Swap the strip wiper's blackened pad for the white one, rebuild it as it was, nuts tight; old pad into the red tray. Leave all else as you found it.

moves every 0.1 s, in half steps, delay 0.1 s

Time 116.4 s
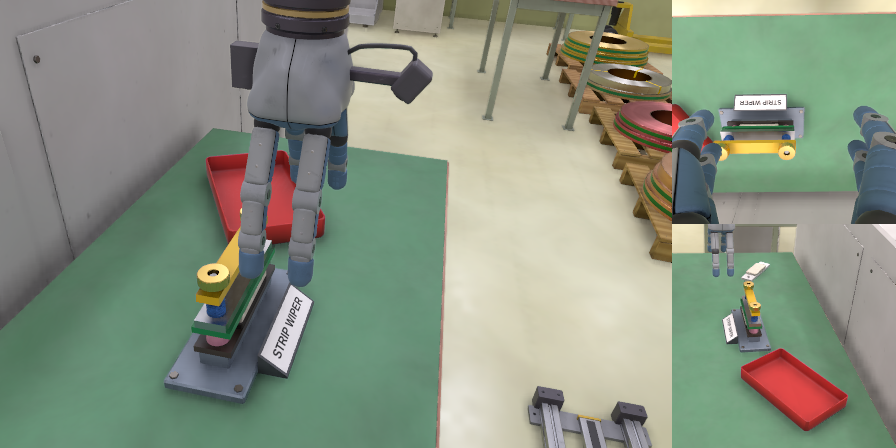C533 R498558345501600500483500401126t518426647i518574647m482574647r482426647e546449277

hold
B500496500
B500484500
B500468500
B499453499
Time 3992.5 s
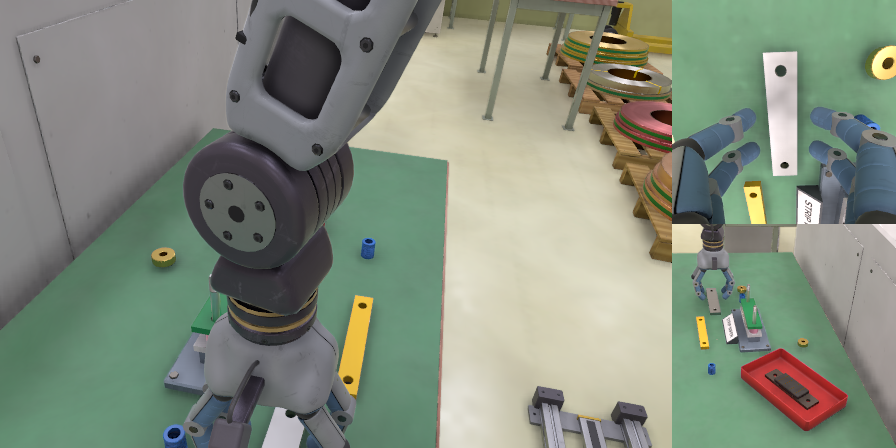C533 R496600317500600500401500517049t518467646i518532646m482533646r482468646e533452302

R500522500t500501500i500498500m500498500r500502500
Rt500500501i500502501m500502501r500498501
hold
hold
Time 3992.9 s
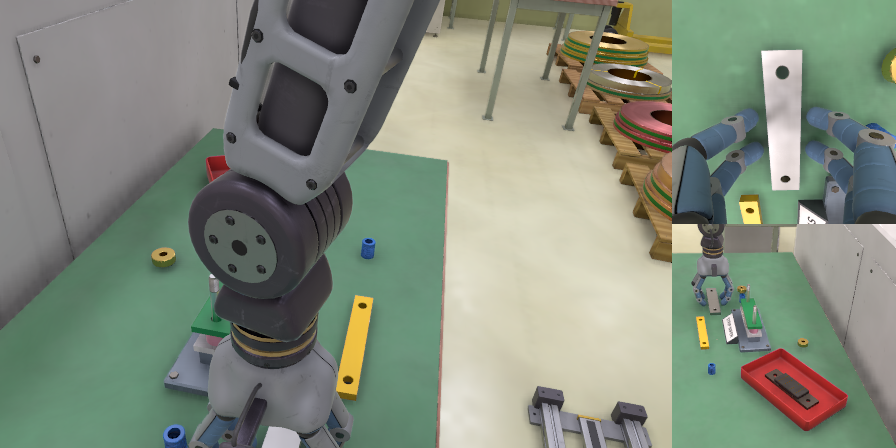C533 R496604317500600500401500517044t519469647i518530646m482530646r482471646e530454303

Rt500502500i500499500m500499500r500501500
Rt500505499i500495500m500495500r500504500
Rt500508500i500492500m500492500r500508500
Rt500510500i500489500m500489500r500511500
Rt500505498i500493498m500493498r500507498
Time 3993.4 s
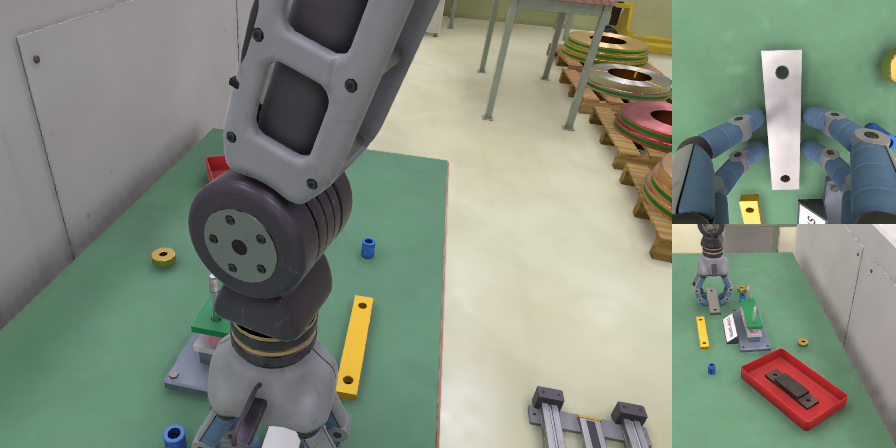C533 R496604317500600500401500517030t519477647i518523647m482523647r482477646e530454303

Rt500515494i500479492m500479492r500521492
Rt500524489i500466483m500467483r500532484
Rt500526488i500464481m500464481r500535482
Rm500465482
Ri500465482r500534483
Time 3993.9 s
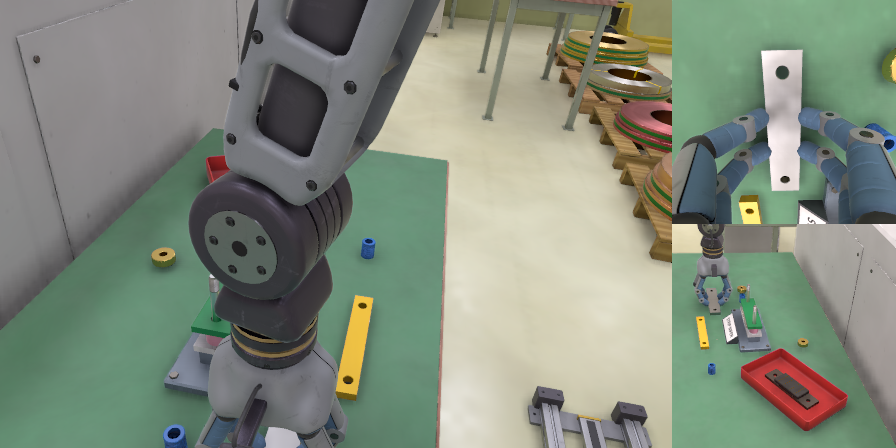C533 R496604317500600500401500517025t519480645i518521646m482521645r482479645e530454303

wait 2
R500480500
R500458500
R500426500
R500402500
R500384502
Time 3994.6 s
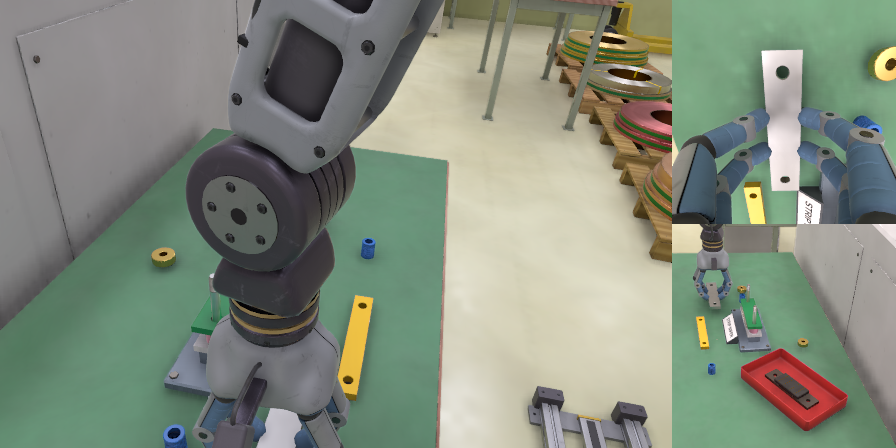C533 R496594317500600500401500517025t519480645i518521646m482521645r482479645e542448299

R495388511
R486408538
R476432567
R468462592
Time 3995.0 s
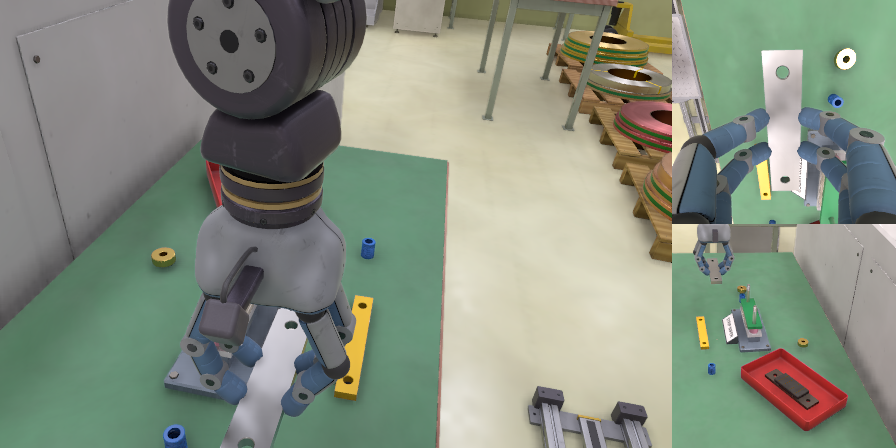C533 R494574322500600500401500517025t519480645i518521646m482521645r482479645e555444295

R466484603
R464498609
R464500607
R466502605
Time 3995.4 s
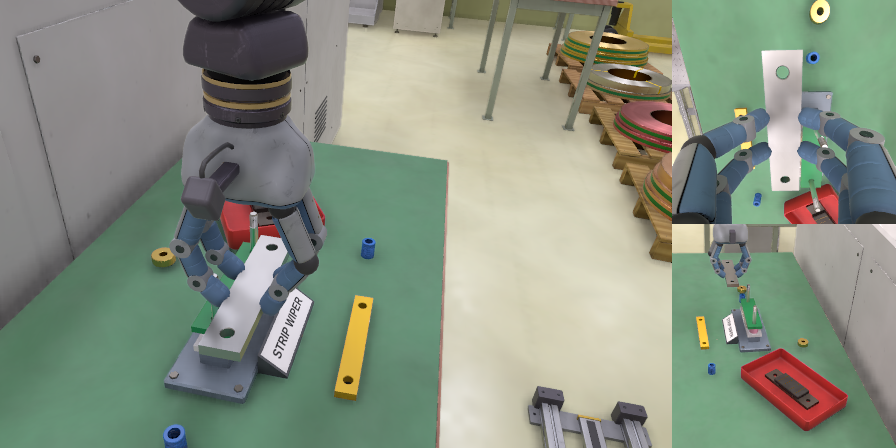C533 R487571343500600499402500517025t519480645i518521646m482521645r482479645e547447305

R467504598
R475510575
R483516548
R494512521
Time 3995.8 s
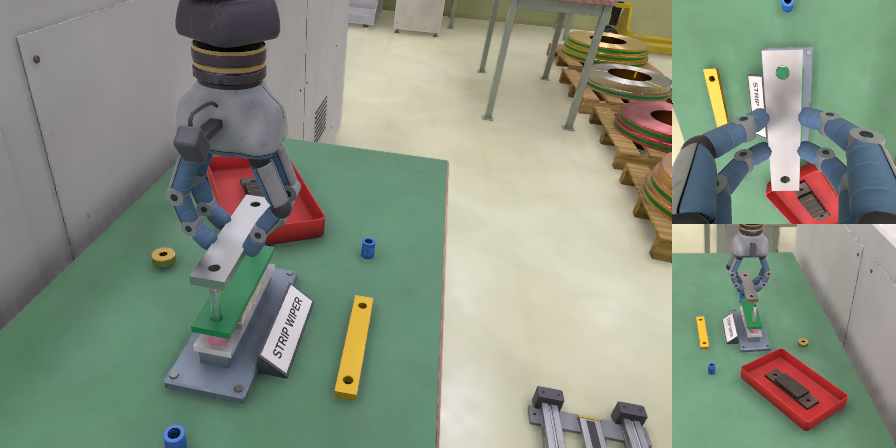C533 R481573360500600499402501517025t519480645i518521646m482521645r482479645e539452315

hold
hold
hold
R500504498500502500500
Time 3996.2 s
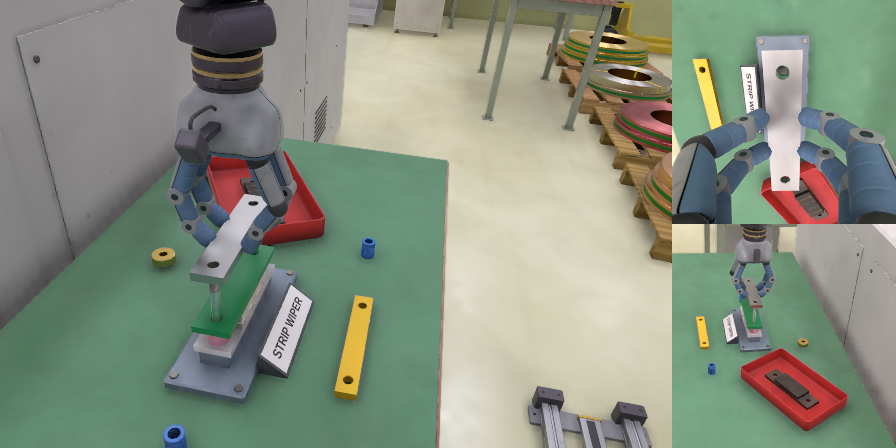C533 R481574362500600500401500517025t519480645i518521646m482521645r482479645e539453315

R498510500
R498516500
R500518500
R500520500
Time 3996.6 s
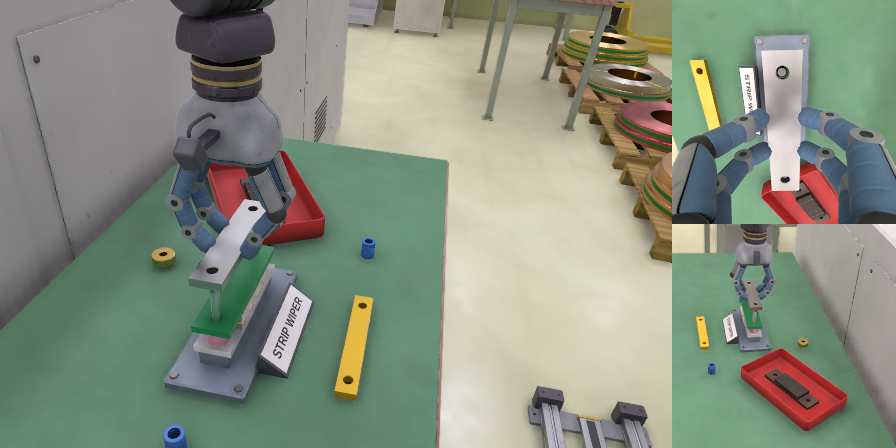C533 R481577362500600500402500518025t519480645i518521646m482521645r482479645e537454317

R500518500
R500512500
hold
hold
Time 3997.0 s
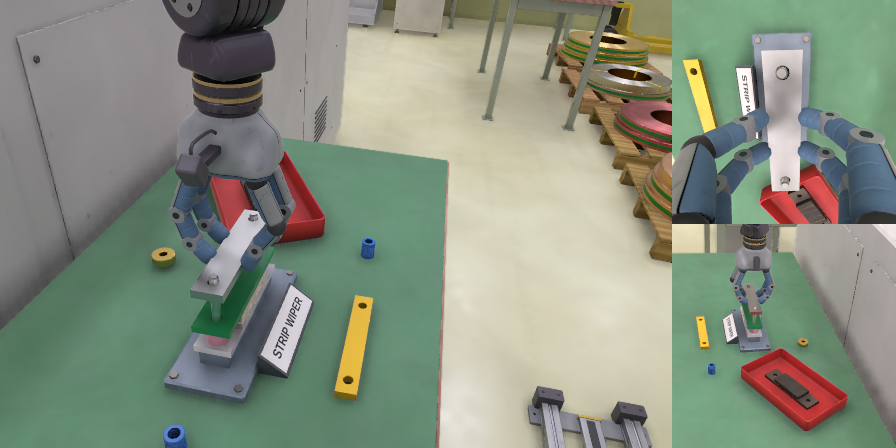C533 R481579362500600500402500518025t519480645i518521646m482521645r482479645e537455317

R502502500
R502498498
R502500498
hold
R500502500
R500502500
hold
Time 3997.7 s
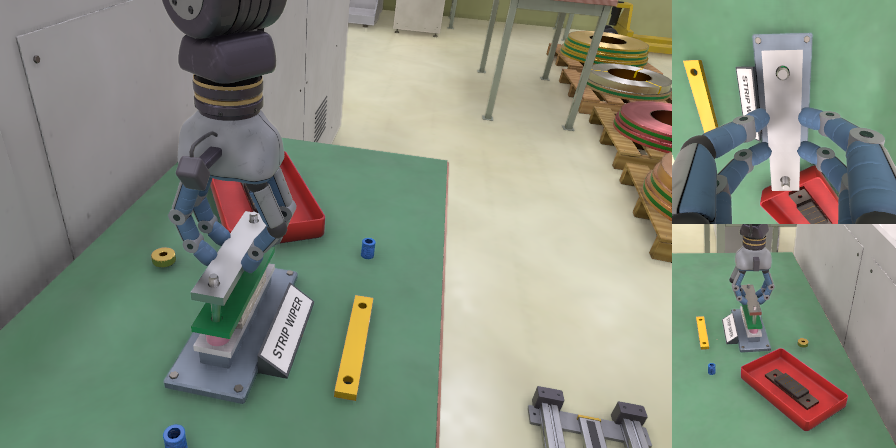C533 R481580362500600500402500518025t519480645i518521646m482521645r482479645e536455317

hold
hold
R500510500
R500522500
R500532500
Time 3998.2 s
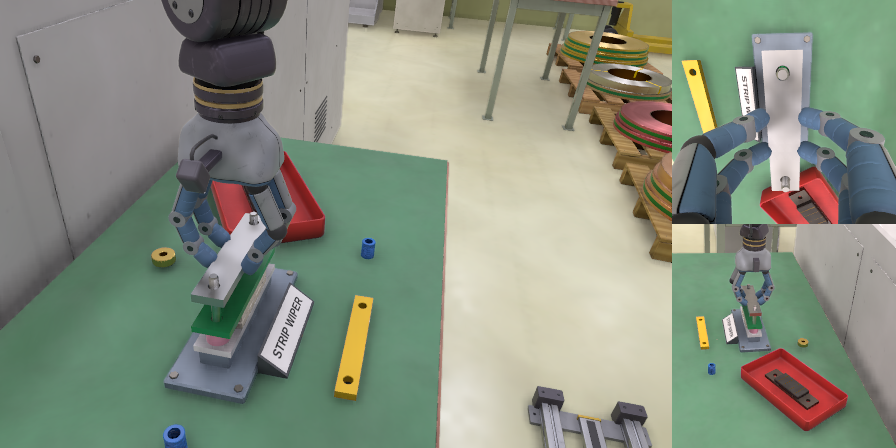C533 R481582362500600500402500518025t519480645i518521646m482521645r482479645e535456318

R500532502
R500528502
R500518500
R500508500
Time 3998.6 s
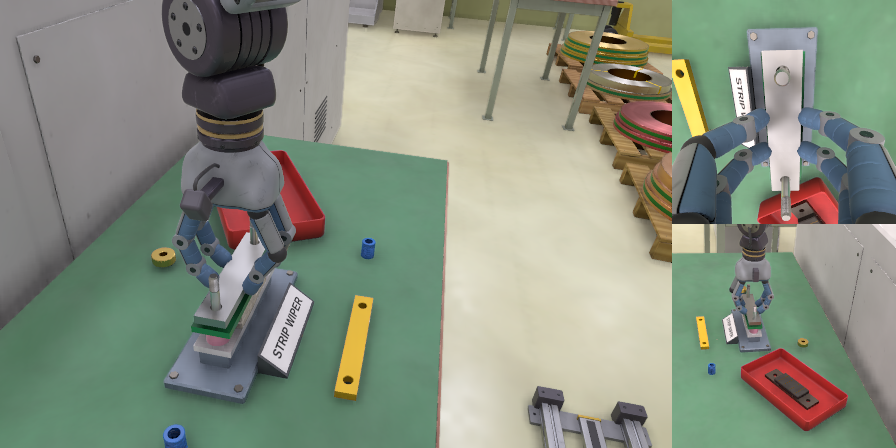C533 R481588362500600500402500518025t519480645i518521646m482521645r482479645e533458321

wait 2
R500504500t500513495i500481493m500481493r500518493
Rt500500501i500499500m500499500r500501500
Rt500499500i500501500m500501500r500499500
hold
Rt500500499
Rt500499500i500501500m500501500r500499500
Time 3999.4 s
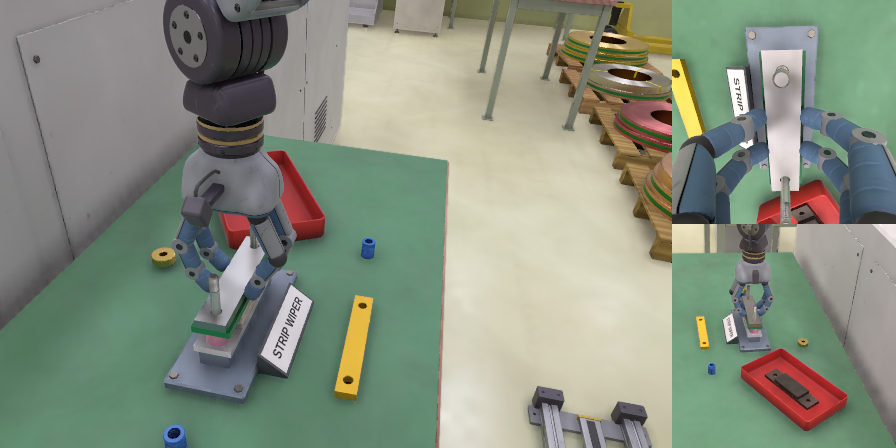C533 R481589362500600500402500518030t519477646i518523646m482523646r482477646e532458321

Rt500495500i500505500m500504500r500496500
Rt500493500i500507500m500507500r500493500
Rm500506501r500494501
Rt500497501i500503501
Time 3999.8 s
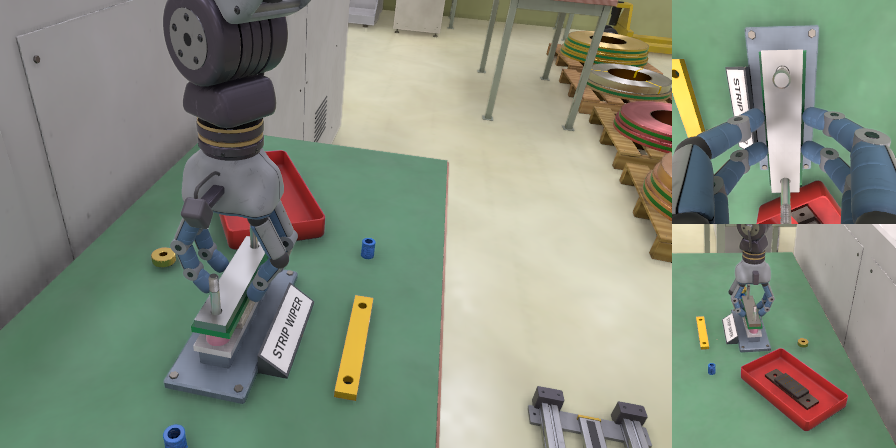C533 R481589362500600500402500518040t519472646i518528646m482527646r482473646e532458321

hold
hold
R500480500
R500458500
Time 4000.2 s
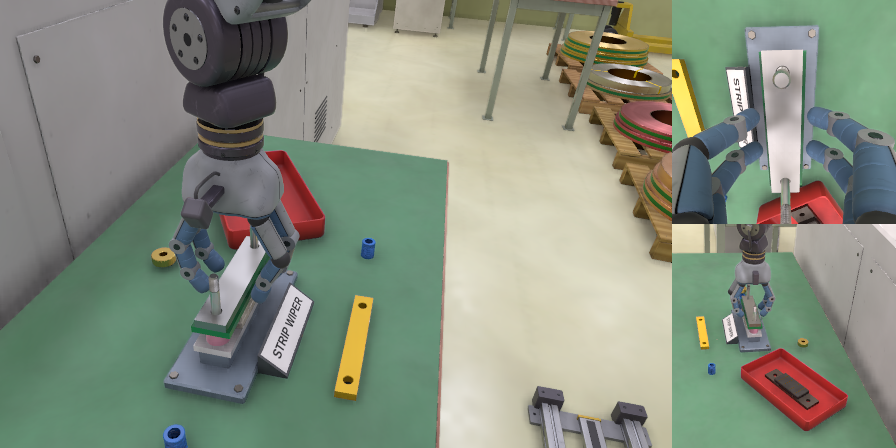C533 R481588362500600500402500518044t519470647i518530647m482530647r482470647e533458321

R502428498
R502408500
R509394509
R521400524
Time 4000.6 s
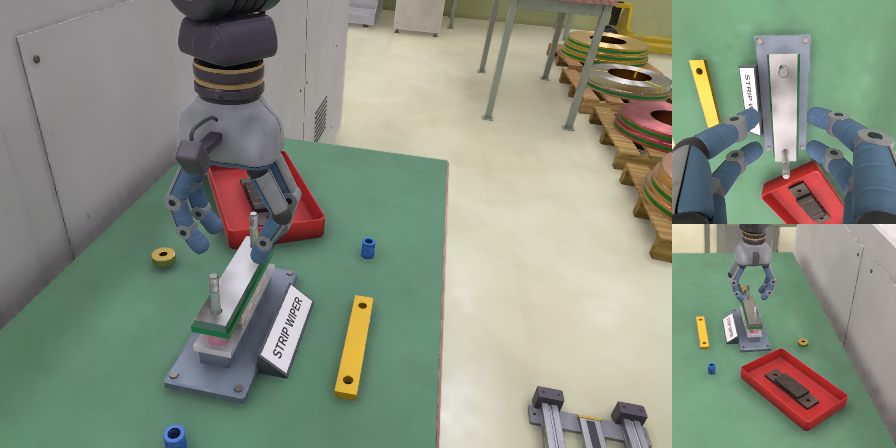C533 R482571362500600500402500518044t519470647i518530647m482530647r482470647e541452314

R544428547
R562462567500500500500
R574486580
R576496582
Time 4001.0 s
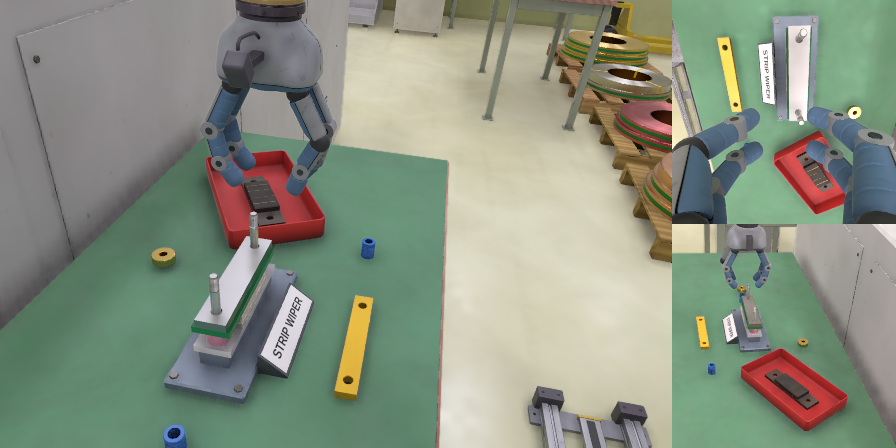C533 R493560374500600500402500518044t519470647i518530647m482530647r482470647e549449315

R578500584
R576502584
R576506584
R574516580
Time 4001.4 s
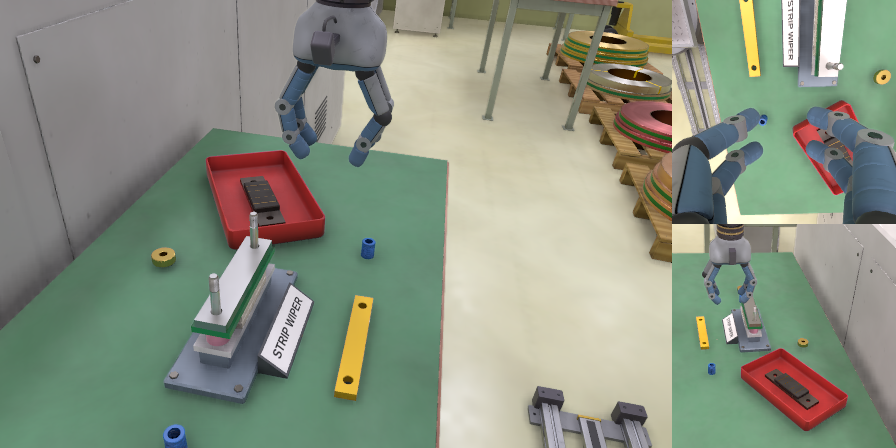C533 R506561389500600499402500518044t519470647i518530647m482530647r482470647e552450321

R565540571
R553566556
R532588536
R516598520
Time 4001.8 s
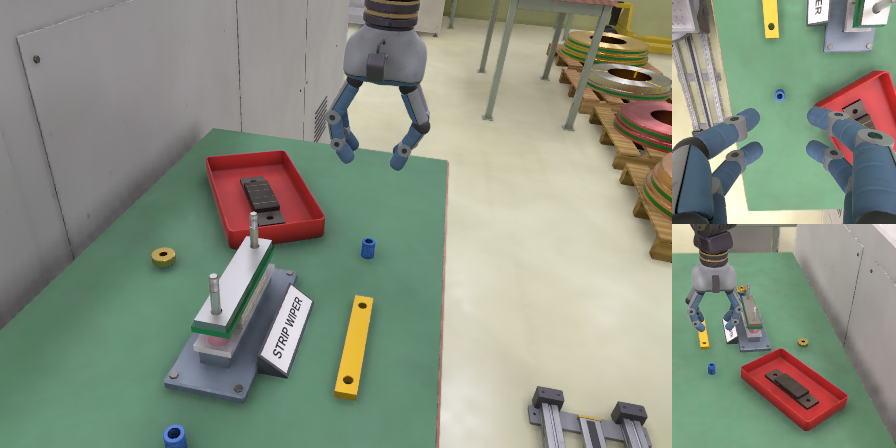C533 R519570402500600499402500518044t519470647i518530647m482530647r482470647e554454331

R505604507
R502600502
R500580500
R500556500
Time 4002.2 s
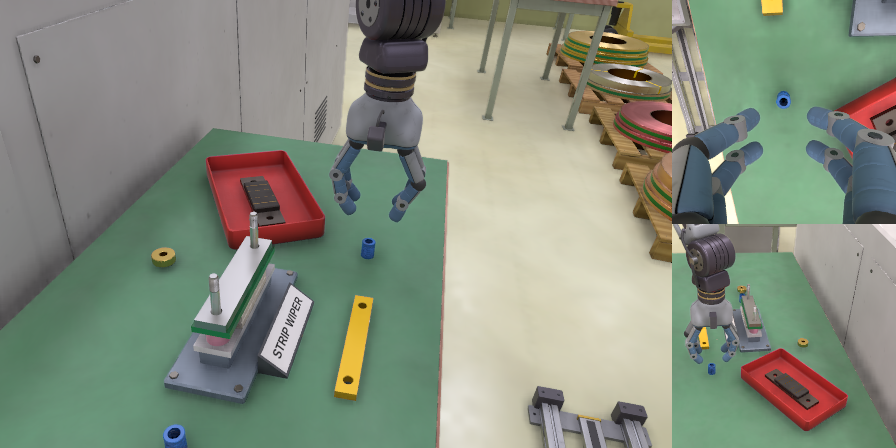C533 R520592404500600499402500518044t519470647i518530647m482530647r482470647e549463343

R500528500
hold
hold
hold
R500510500t500502500i500498500m500498500r500502500
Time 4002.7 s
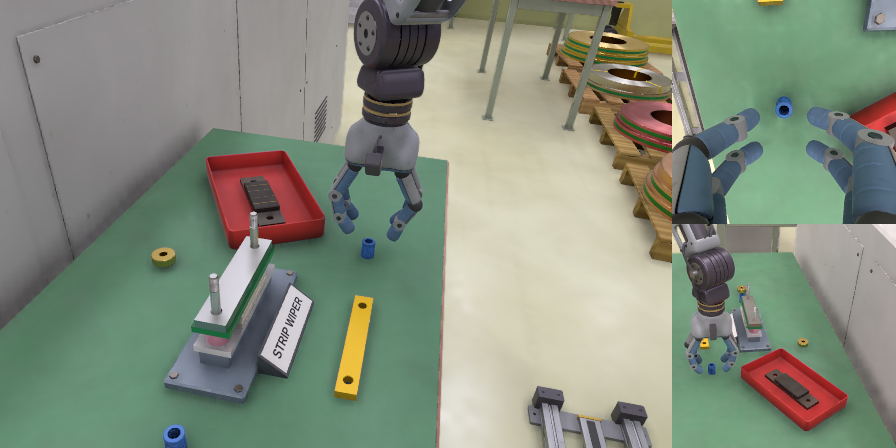C533 R520596404500600500402500518044t519470647i518530647m482530647r482470647e549465345

R500522500t500505500i500494500m500495500r500505500
R500530500t500505500
R500528500t500505500m500495500r500505500
R500520500t500507498i500491497m500491498r500509498
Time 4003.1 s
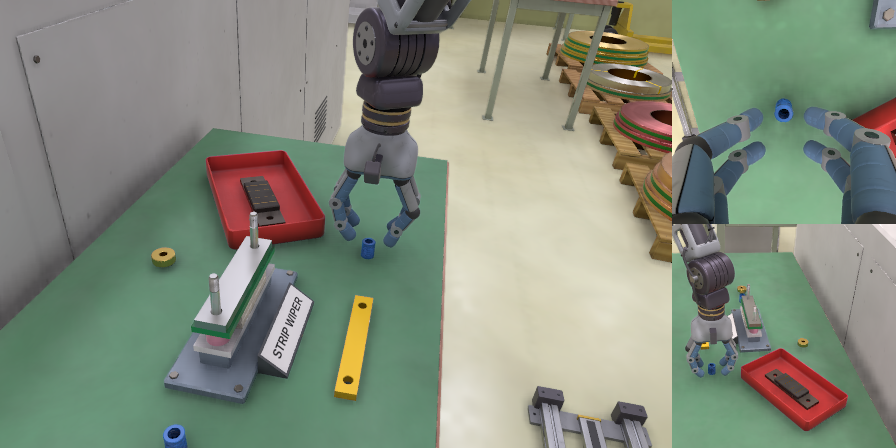C533 R520600404500600500402500518034t519475647i518525647m482526647r482474646e547467348

Rt500501500i500499500m500499500r500501500
Rm500500501r500500501
Rm500502501r500498501
Rt500501500i500499500m500499500r500501500
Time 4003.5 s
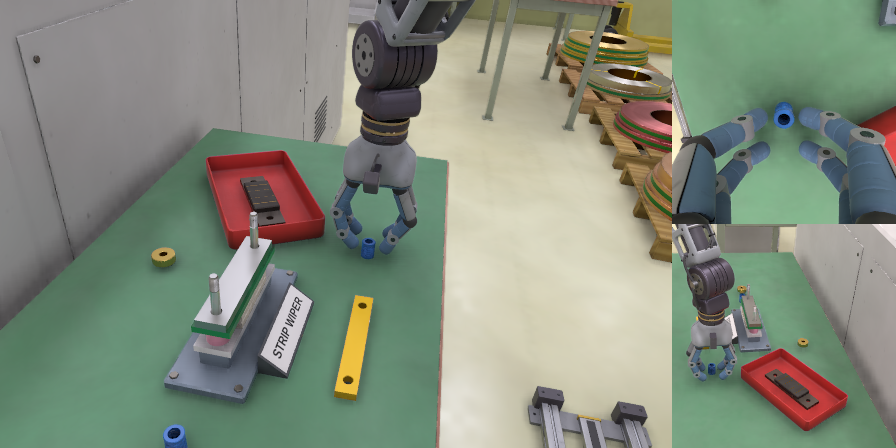C533 R520602404500600500402500518030t519477647i518523647m482523647r482477647e547468348

Rt500505500i500495500m500495500r500505500
Rt500509500i500491500m500491500r500508500
Rt500505500i500495500m500495500r500505500
Rt500505500i500495500m500494500r500505500
Rt500501499i500498499m500498499r500502499
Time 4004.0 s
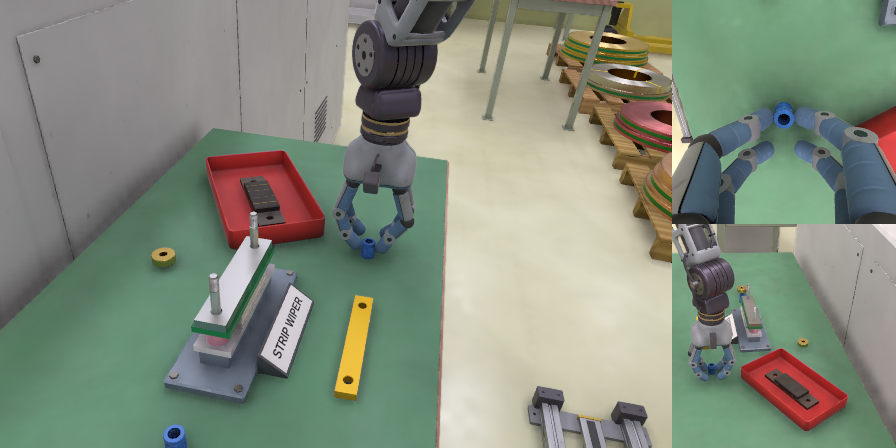C533 R520602404500600500402500518017t519484647i518517647m482517647r482483647e547468348

Rt500506498i500492497m500492497r500507497
Rt500509496i500486494m500487495r500513495
Rt500512495i500483493m500485494r500515494
Rm500490496r500510496
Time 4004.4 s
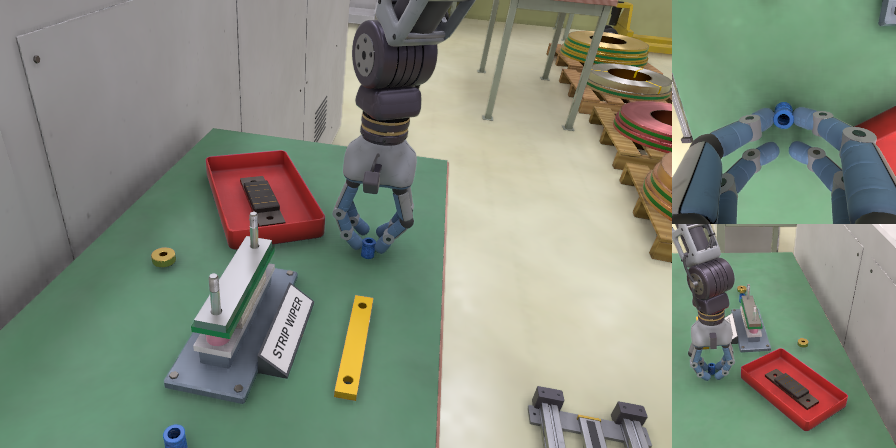C533 R520602404500600500402500518014t519485646i518515646m482510644r482489644e547468348

Ri500483494m500493497r500507497
Rt500511496i500484494
hold
R500496500
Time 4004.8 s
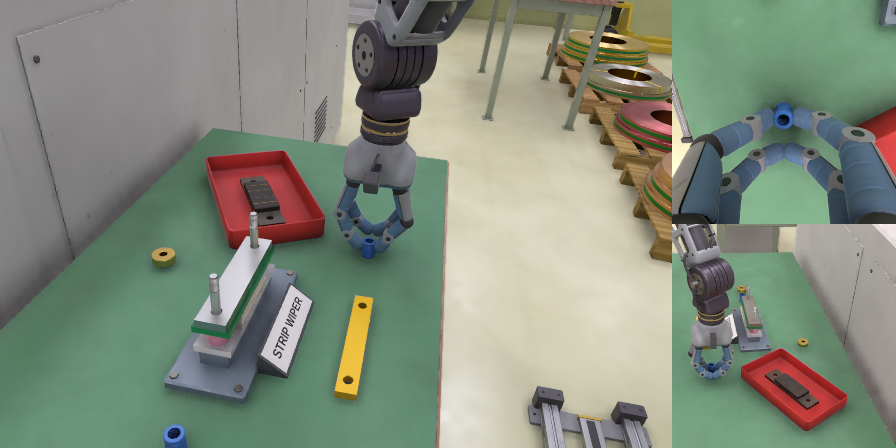C533 R520602404500600500402500518013t519485646i518514646m482506643r482494643e547468348

R500480500
R500456500
R498422500
R496398498
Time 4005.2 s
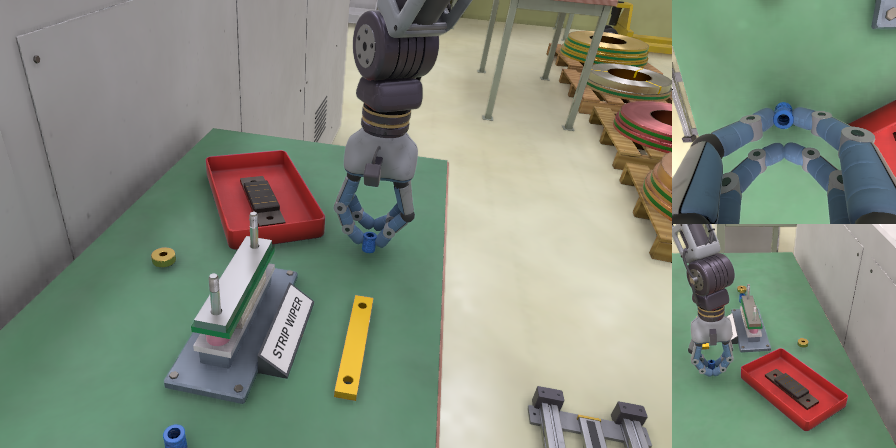C533 R520596404500600500402500518013t519486646i518514646m482506643r482494643e549464344

R487384491
R474390481
R447412464
R424440448
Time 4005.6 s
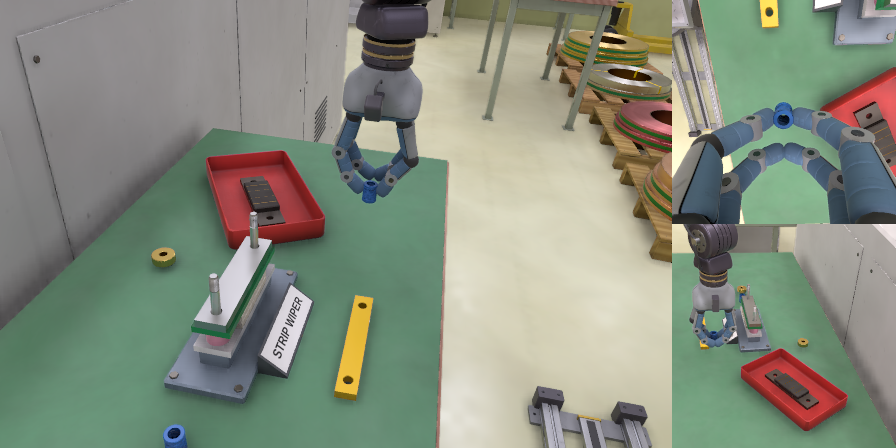C533 R516574401500600500402500518013t519486646i518514646m482506643r482494643e552455332

R406470438
R402488435
R400502435
R406506438
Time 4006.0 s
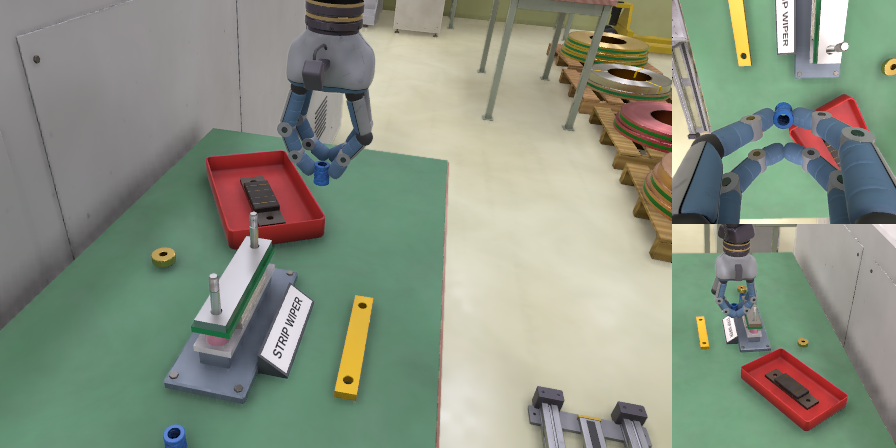C533 R500568391500600500402500518013t519486646i518514646m482506643r482494643e547454326

R428514452
R454518469
R478514486
hold
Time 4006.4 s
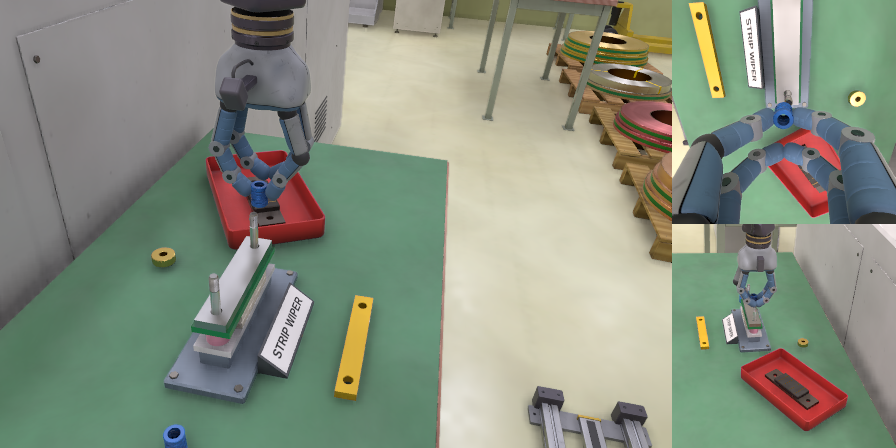C533 R484571381501600500402500518013t519486646i518514646m482506643r482494643e539456324

R500502500
hold
hold
hold
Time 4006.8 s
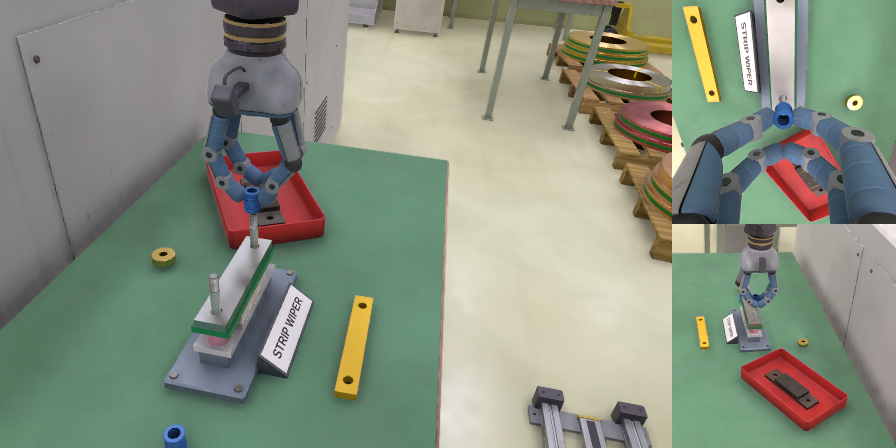C533 R484571380500600500402500518013t519486646i518514646m482506643r482494643e539456324

R502506500
R502512500
R500518500
R500522500
R500522500
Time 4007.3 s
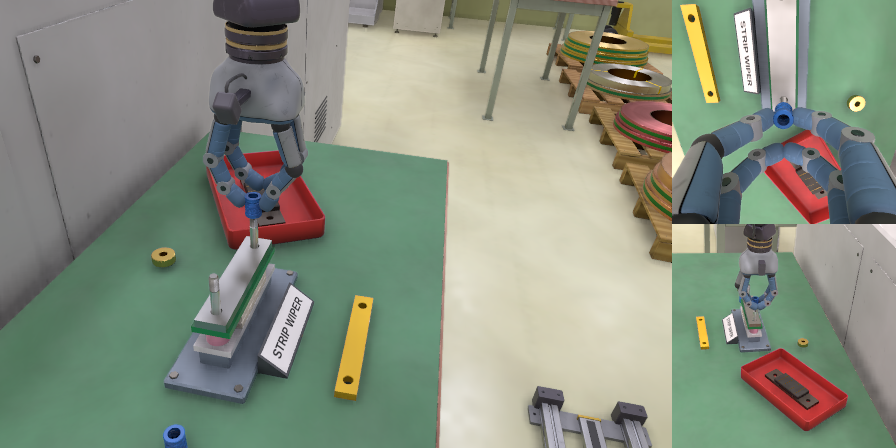C533 R484573380500600500402500518013t519486646i518514646m482506643r482494643e539457325

R500520500
R500512500
hold
hold
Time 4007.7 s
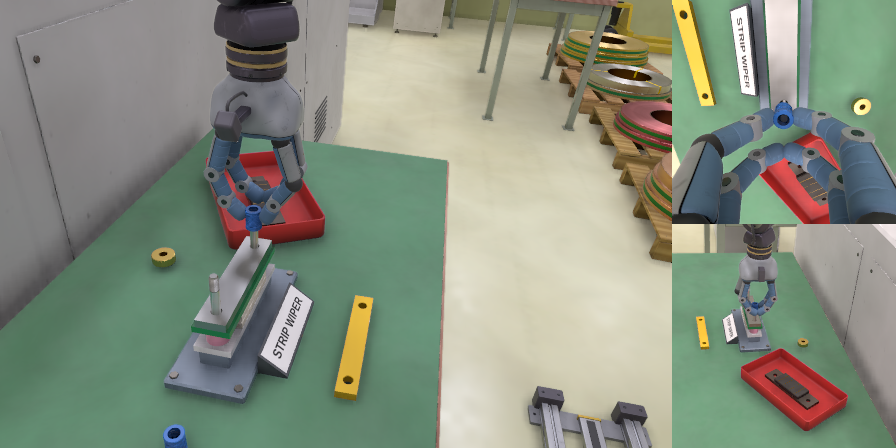C533 R484577380500600500402500518013t519486646i518514646m482506643r482494643e537458326

R500516500
R500530500
R500536502
R500526500
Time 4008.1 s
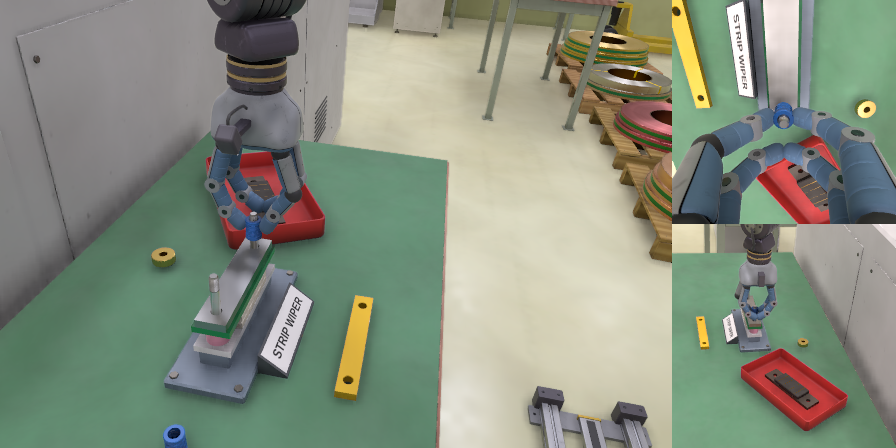C533 R484582380500600500402500518013t519486646i518514646m482506643r482494643e536460328

R500514500
R500504500
hold
hold
Rt500509497i500488496m500495498r500505498
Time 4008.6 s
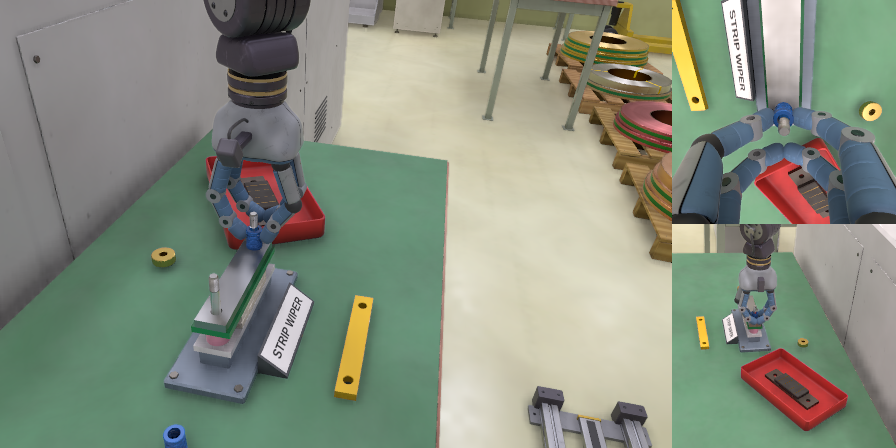C533 R484584380500600500402500518013t519486646i518514646m482506643r482494643e535460329

Rt500503499i500496499m500498499r500502499
Rt500499500i500501500m500501500r500499500
hold
Rt500499500m500501500r500499500
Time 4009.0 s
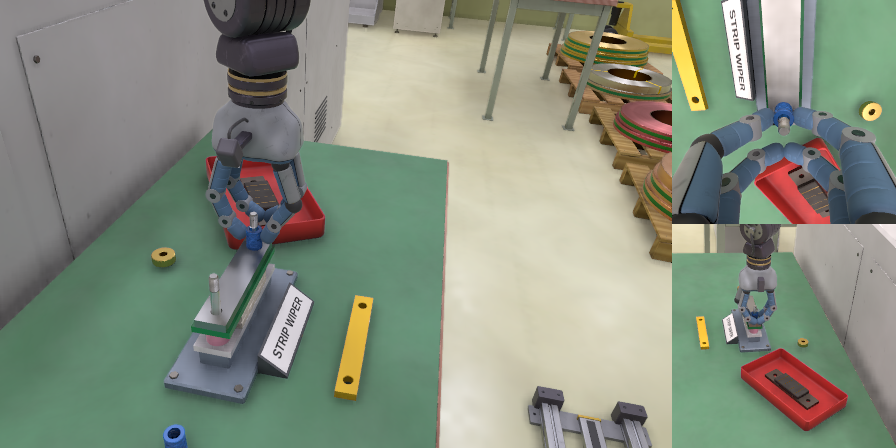C533 R484584380500600500402500518016t519484646i518516647m482507643r482493643e535460328

Rt500499500i500500499m500501500r500499500
Rt500497500i500503500m500503500r500497500
Rt500493499i500507499m500510501r500491501
Rt500493500i500507500m500513502r500488502
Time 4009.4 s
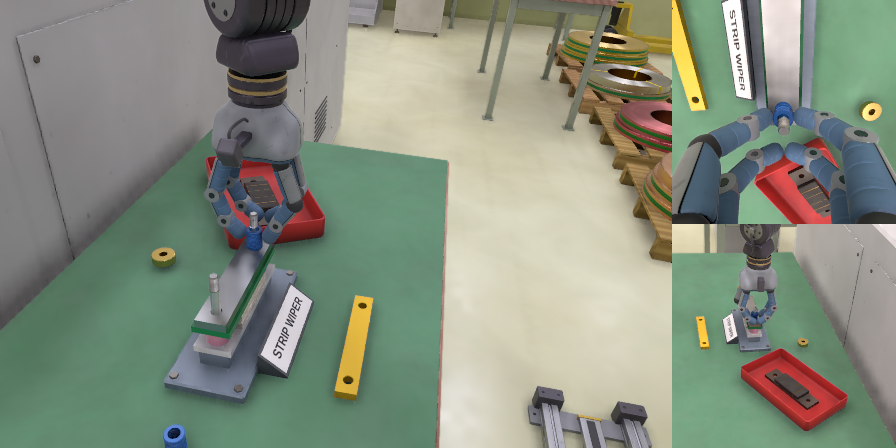C533 R484584380500600500402500518020t519482647i518518646m482509643r482491643e535460328

Rt500496500m500512502r500489502
Rm500508502r500492502
hold
hold
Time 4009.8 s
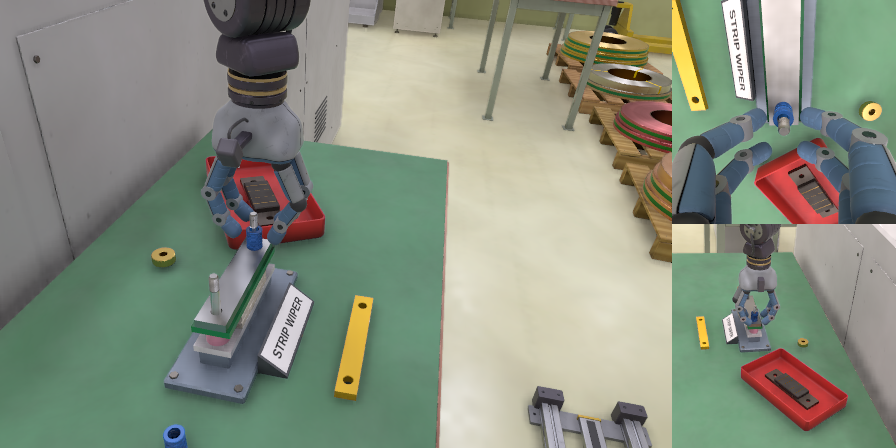C533 R484584380500600500402500518031t519477646i518523646m482521646r482479646e535460328

Rm500501501
hold
Rm500501500
Rr500499501
R500498500
R500482500
R500460498
R499428494
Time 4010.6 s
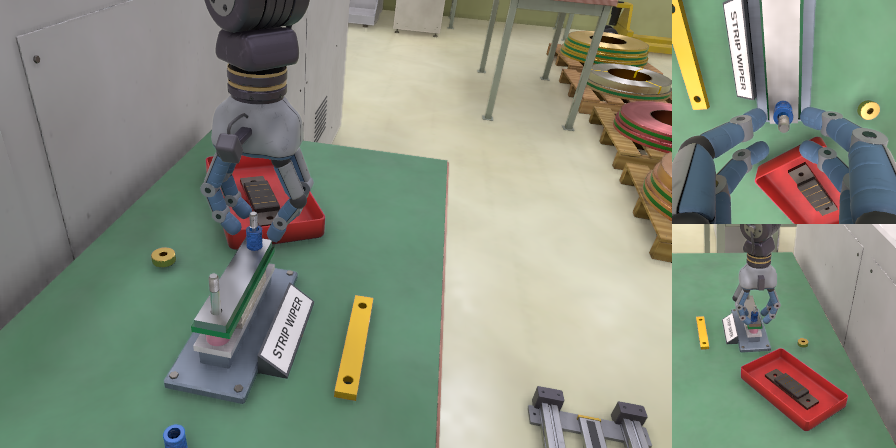C533 R484580380500600500402500518031t519477646i518523646m482523646r482476647e536459327

R498408486
R493412457
R485436425
R480466400
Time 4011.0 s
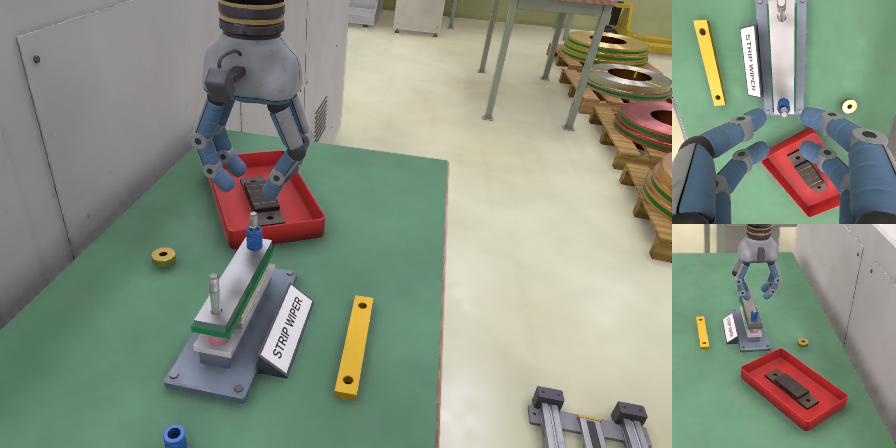C533 R483564372500600500402500518031t519477646i518523646m482523646r482476647e542452317

R479488390
R479500386
R479502386
R481502385
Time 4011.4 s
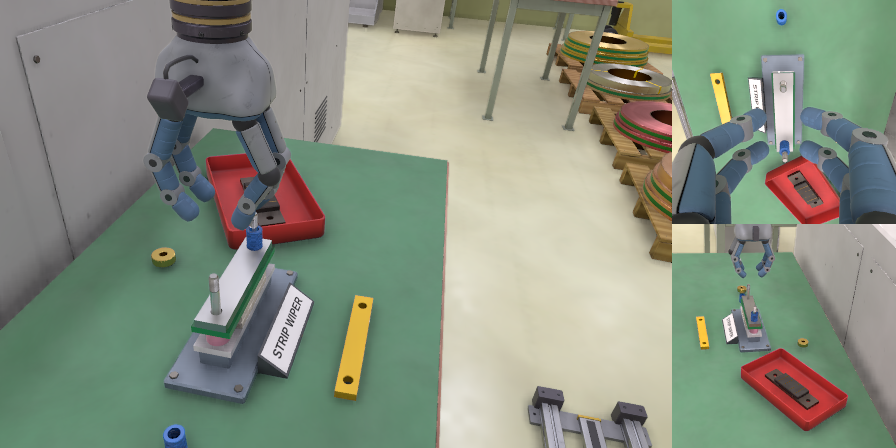C533 R479562353500600501402500518031t519477646i518523646m482523646r482476647e544449308

R481506387
R482528401
R485556419
R490582451
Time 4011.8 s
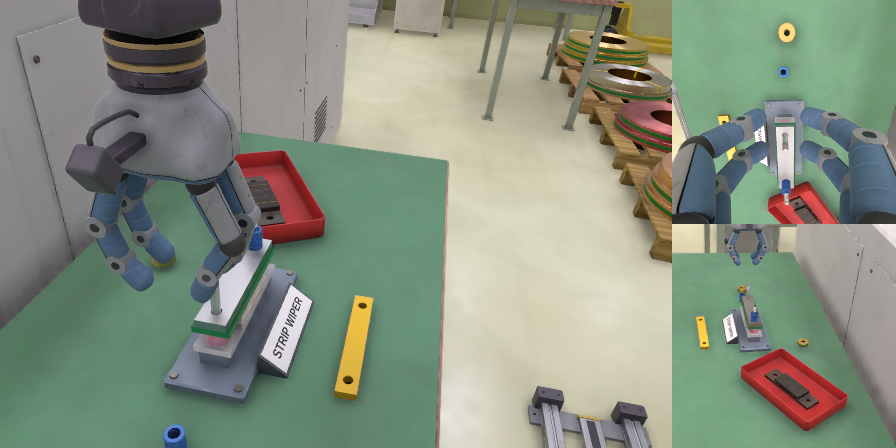C533 R475568329500600501402500518031t519477646i518523646m482523646r482476647e544447299

R495598478
R498608496
R498604500
R500584502
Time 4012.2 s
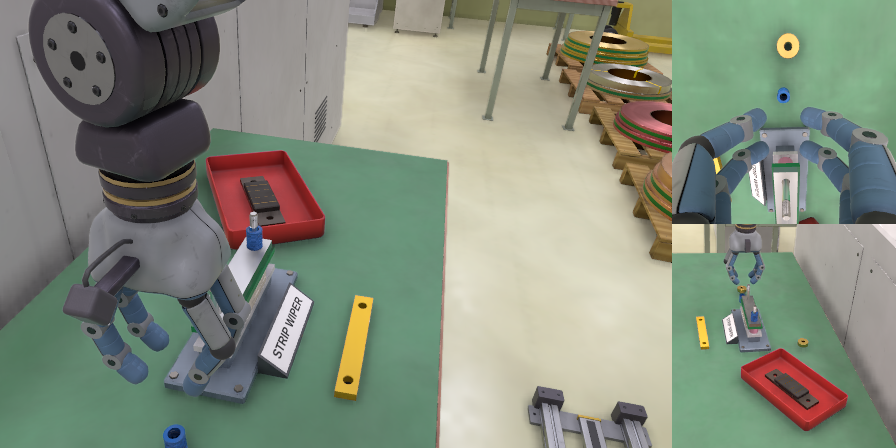C533 R474588326500600500402500518031t519477646i518523646m482523646r482476647e531453303

R500558502
R500530500
hold
hold
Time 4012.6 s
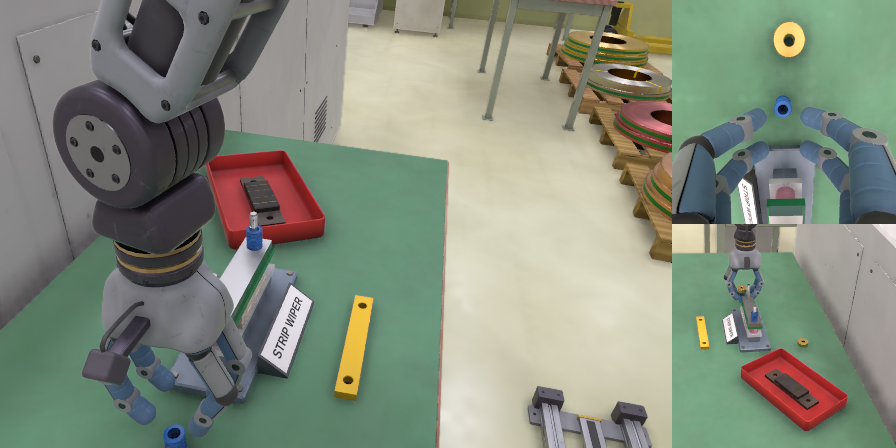C533 R474596326500600500402500518031t519477646i518523646m482523646r482476647e526457306

hold
R502510500
R502522500
R500530500
R500528500
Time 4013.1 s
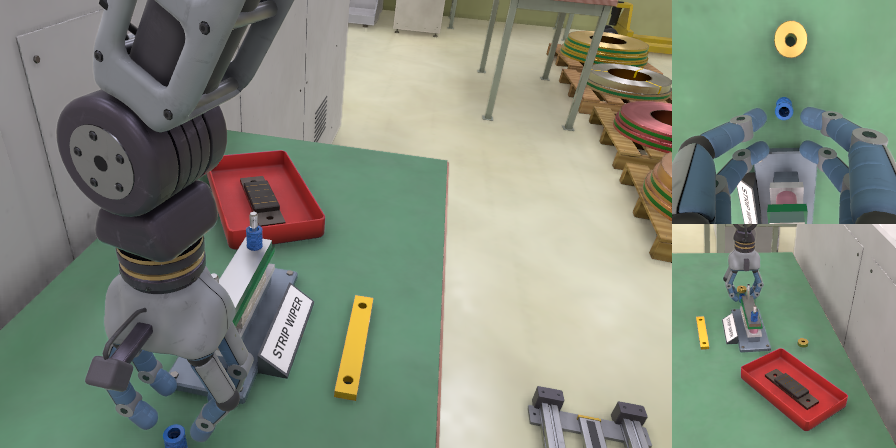C533 R475599326500600500402500518031t519477646i518523646m482523646r482476647e523458307

R500518498
hold
R500500500
hold
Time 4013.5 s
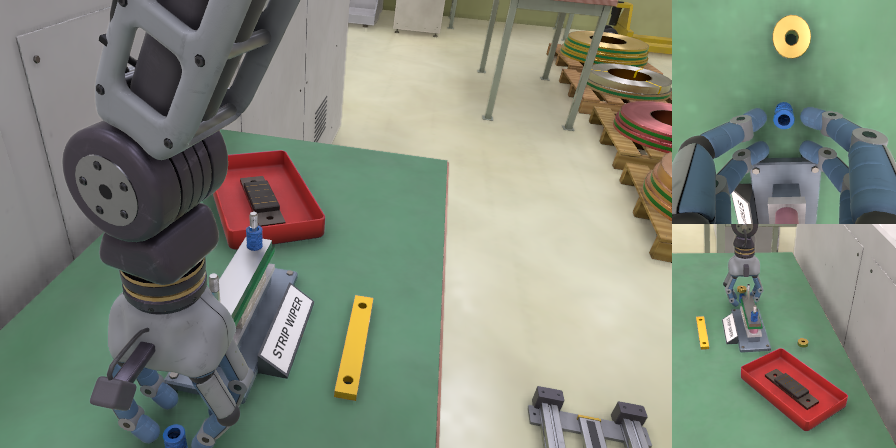C533 R475602326500600500402500518031t519477646i518523646m482523646r482476647e522459307

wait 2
Rt500503500i500498500m500497500r500504499
Rt500507500i500494500m500494500r500508499
Rt500510500i500491500m500490500r500511499
Rt500505500i500490500m500496500r500504500
Rt500505500i500496500m500495500r500504500
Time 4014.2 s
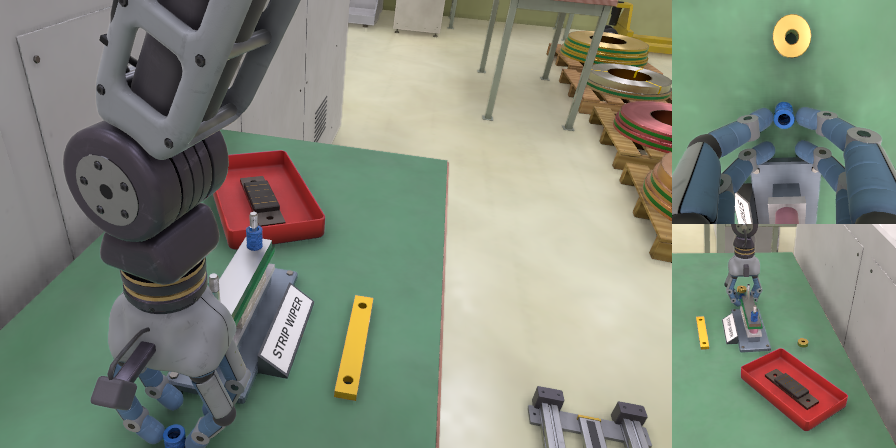C533 R475602326500600500402500518017t519484647i518518646m482517646r482484646e522459307

Rt500502499m500498499
Rt500507497i500493497m500492497r500508497
Rt500511495i500486494m500487494r500513494
Ri500484493m500486494r500513494
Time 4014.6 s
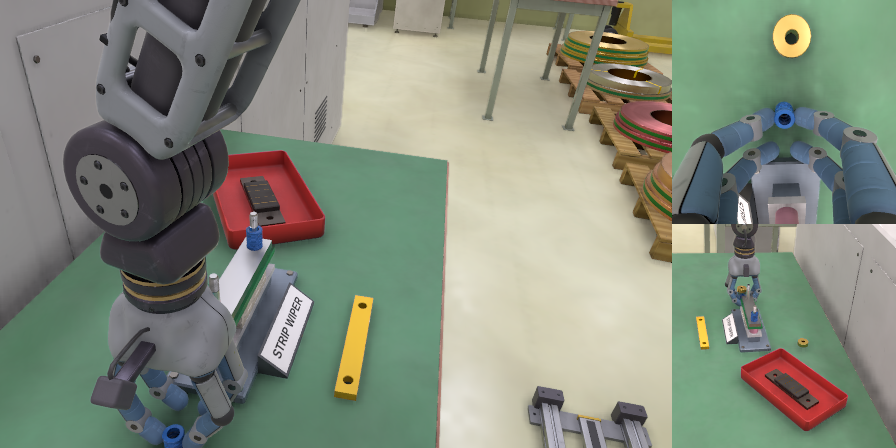C533 R475602326500600500402500518014t519486646i518516646m482509644r482491644e522459307

Rt500511496i500484493m500490496r500510496
Ri500484494r500507498
Rt500507498i500490497m500498500r500502500
Rt500504498i500494498m500502501r500498501
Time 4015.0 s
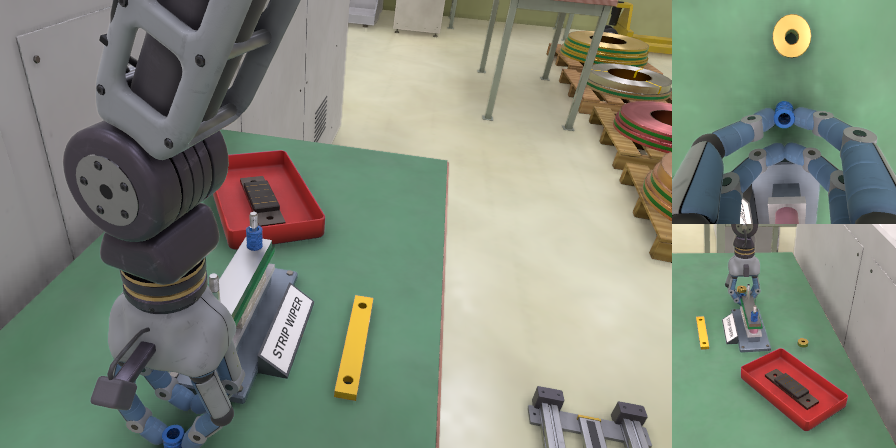C533 R475602326500600500402500518013t519486646i518516646m482507643r482494643e522459307

R500490500t500504499
R500470500
R500440500
R498412500
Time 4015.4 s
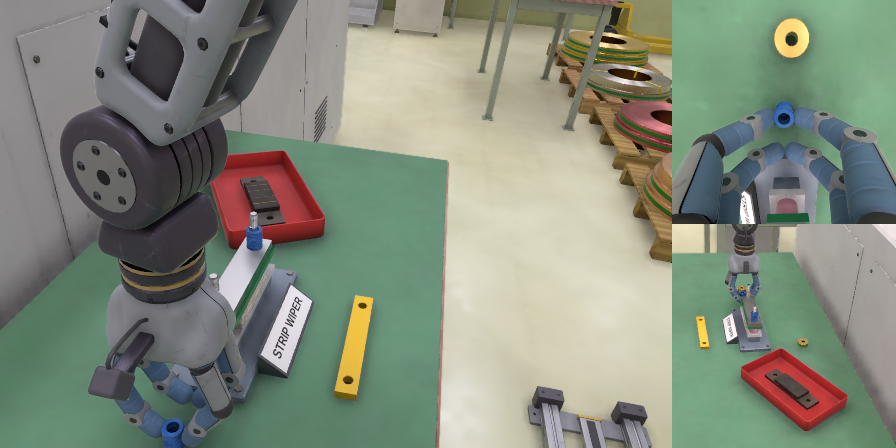C533 R475596326500600500402500518015t519485647i518516646m482508644r482492644e526456305

R500392502
R500384504t500506498i500493498m500499500r500501500
R505396526t500507497i500491497m500497499r500502499
R511420559t500508496i500489496m500496498r500504498
